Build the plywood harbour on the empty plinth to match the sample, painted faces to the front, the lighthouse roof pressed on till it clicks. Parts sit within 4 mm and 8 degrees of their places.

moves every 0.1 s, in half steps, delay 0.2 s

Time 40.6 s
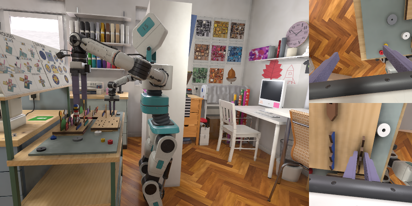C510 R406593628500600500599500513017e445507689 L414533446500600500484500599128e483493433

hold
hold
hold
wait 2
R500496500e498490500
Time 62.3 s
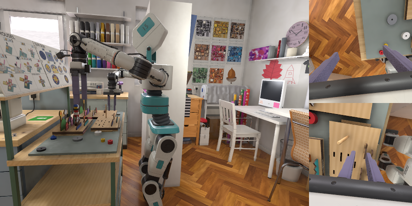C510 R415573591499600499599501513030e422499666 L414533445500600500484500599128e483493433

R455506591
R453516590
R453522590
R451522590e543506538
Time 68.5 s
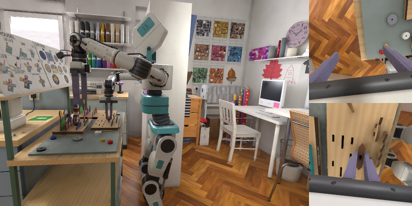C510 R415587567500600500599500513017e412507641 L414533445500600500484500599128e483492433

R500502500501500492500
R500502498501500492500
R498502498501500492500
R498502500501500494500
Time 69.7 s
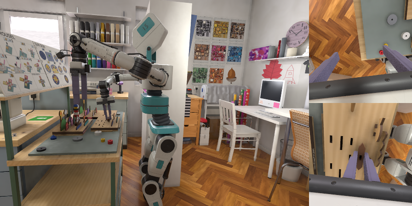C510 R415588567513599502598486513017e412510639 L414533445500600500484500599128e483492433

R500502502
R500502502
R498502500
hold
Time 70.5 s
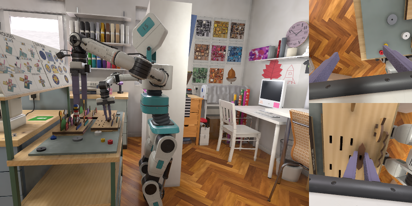C510 R415590567512599502598488513017e412510640 L414533445500600500484500599128e483492433

R502504500498500516500
R502502500498500512500
hold
hold
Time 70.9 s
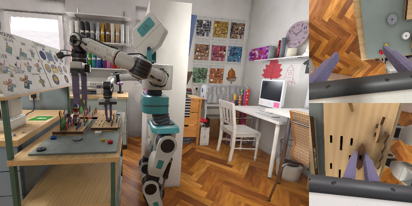C510 R415590567501600500599499514017e412509641 L414533445500600500484500599128e483492433

hold
R500504500
R500508500500500500510
hold
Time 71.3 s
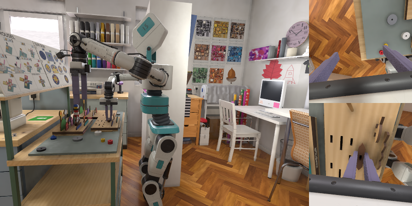C510 R415590567500600500599500513017e412509641 L414533445500600500484500599128e483492433

hold
hold
hold
hold
hold
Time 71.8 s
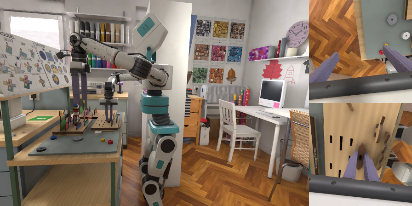C510 R415591567500600500599500513017e412510641 L414533445500600500484500599128e483492433

hold
R500498500
R500480500e500484502
R500460500e499472504
R500438500
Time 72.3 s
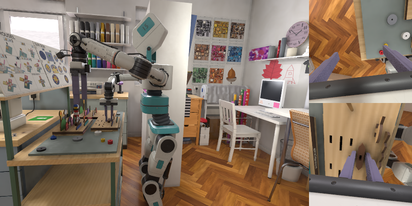C510 R415591567500600500599500513027e412508641 L414533445500600500484500599128e483492433

R493426505500500500490
R464438523
R431462543
R414480555
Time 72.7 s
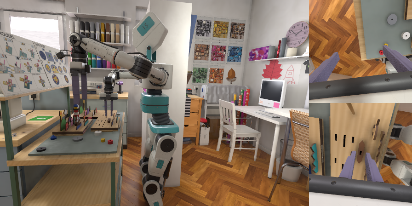C510 R414577568500600499599500514027e413501644 L414533445500600500484500599128e483492433

R409488558
R407490560
R409490560
R414492565
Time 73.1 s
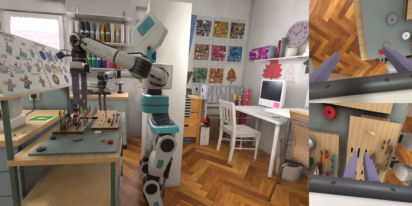C510 R395572580501600499599500514017e416500653 L414533446500600500484500599128e483492433

R421492572
R434492584
R449496594
R459512591
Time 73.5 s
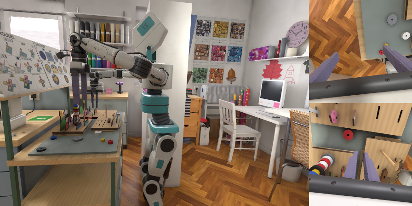C510 R377570595501600499599499514017e418500659 L414533445500600500484500599128e483492433

R467530576
R482542544
R494542513
R500526500
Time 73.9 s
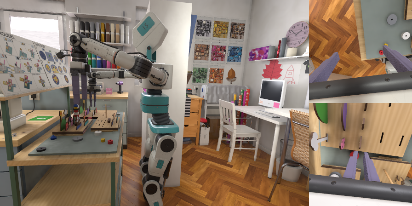C510 R368574613500600499599500513017e422503666 L414533446500600500484500599128e483492433

hold
hold
hold
hold
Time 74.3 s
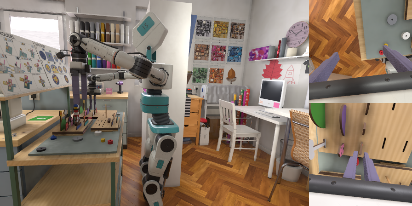C510 R368579613500600500599500513017e422504666 L414533445500600500484500599128e483492433

hold
R500520500
R500540500
R500546500
R500540500
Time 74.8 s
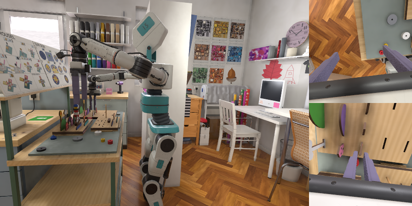C510 R368583613500600500599500513017e422506665 L414533445500600500484500599128e483492433

R500524500
R500508500
hold
R500500500500500500483
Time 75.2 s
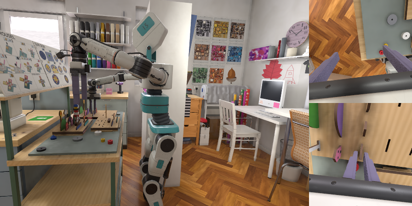C510 R368589613500600500599500513017e422508665 L414533445500600500484500599128e483492433

hold
hold
hold
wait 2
R500496500
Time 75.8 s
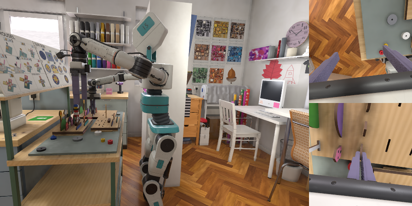C510 R368589613500600500599500513005e422508665 L414533445500600500484500599128e483492433

R500478500
R505462497
R523464477
R545476456
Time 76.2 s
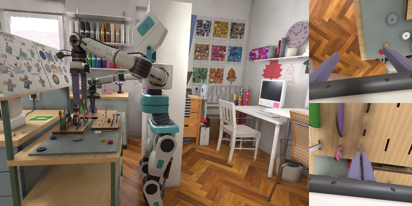C510 R368584613500600500599500513005e422507665 L414533445500600500484500599128e483492433

R559482440
R568486431
R572488429
R572488431
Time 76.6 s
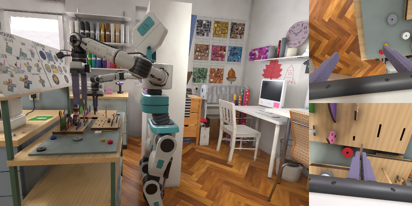C510 R381580601499600500599501513005e421505664 L414533445500600500484500599128e483492433

R570488431e482490467
R570488429
R570488429
R570488431
